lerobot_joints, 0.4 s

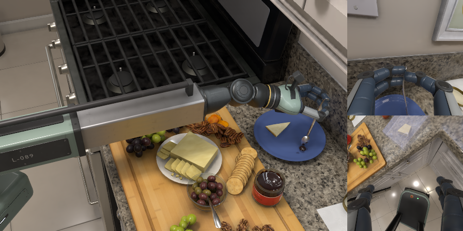R joints -12 117 28 16 -96 92, 510 -7 1100, 28 34 -90, 28 -92 -26, 126, tips 0 -75 146, 12 74 147, -12 74 147. L joints 44 90 265 51 -20 38, 751 763 1063, 86 47 -21, 48 -88 1, 0, tips 0 6 128, 12 -6 130, -12 -9 129. Torso joints 608. Camera 717 -99 1788, -30 64 -71, 90 43 1
{"right_j1.pos": -11.5, "right_j2.pos": 116.9, "right_j3.pos": 28.5, "right_j4.pos": 16.0, "right_j5.pos": -96.0, "right_j6.pos": 92.1, "right_grip.pos": 100, "right_thumb_x.pos": 0.0, "right_thumb_y.pos": -74.9, "right_thumb_z.pos": 145.6, "right_index_x.pos": 11.5, "right_index_y.pos": 73.6, "right_index_z.pos": 146.7, "right_middle_x.pos": -11.5, "right_middle_y.pos": 73.6, "right_middle_z.pos": 146.7, "left_j1.pos": 44.2, "left_j2.pos": 89.9, "left_j3.pos": 265.4, "left_j4.pos": 50.7, "left_j5.pos": -19.5, "left_j6.pos": 38.1, "left_grip.pos": 0, "left_thumb_x.pos": 0.0, "left_thumb_y.pos": 5.6, "left_thumb_z.pos": 127.8, "left_index_x.pos": 11.5, "left_index_y.pos": -6.4, "left_index_z.pos": 129.7, "left_middle_x.pos": -11.5, "left_middle_y.pos": -8.9, "left_middle_z.pos": 129.3, "t1.pos": 607.9}

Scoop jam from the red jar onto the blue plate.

{"right_j1.pos": -11.5, "right_j2.pos": 116.9, "right_j3.pos": 28.5, "right_j4.pos": 16.0, "right_j5.pos": -96.0, "right_j6.pos": 92.1, "right_grip.pos": 100, "right_thumb_x.pos": 0.0, "right_thumb_y.pos": -74.9, "right_thumb_z.pos": 145.6, "right_index_x.pos": 11.5, "right_index_y.pos": 73.6, "right_index_z.pos": 146.7, "right_middle_x.pos": -11.5, "right_middle_y.pos": 73.6, "right_middle_z.pos": 146.7, "left_j1.pos": 44.7, "left_j2.pos": 89.3, "left_j3.pos": 264.4, "left_j4.pos": 28.7, "left_j5.pos": -15.7, "left_j6.pos": 78.1, "left_grip.pos": 0, "left_thumb_x.pos": 0.0, "left_thumb_y.pos": -2.9, "left_thumb_z.pos": 123.2, "left_index_x.pos": 11.5, "left_index_y.pos": 4.6, "left_index_z.pos": 121.7, "left_middle_x.pos": -11.5, "left_middle_y.pos": -0.9, "left_middle_z.pos": 125.3, "t1.pos": 607.9}
